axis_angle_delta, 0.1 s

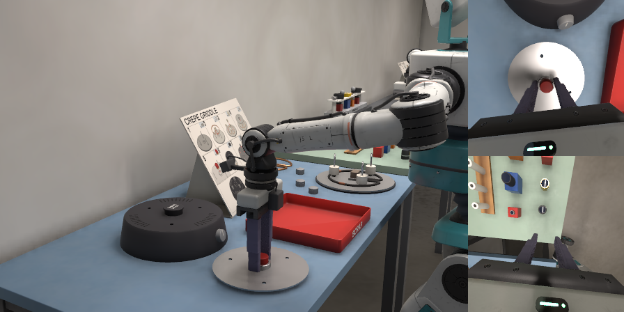R 354 -442 137, 0 0 -100, -99 -15 0, 45. L 237 597 22, 0 0 -100, 24 -97 0, 44. Base. Camera -369 1374 502, 64 -73 -25, -75 -66 0

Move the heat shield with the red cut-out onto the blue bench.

right position: 0.0 0.0 0.0
left position: 0.0 -0.1 -0.7; rotation: -0.97 0.02 -0.25 0.1; gripper: 6.2
base: 0.0 0.0 0.0
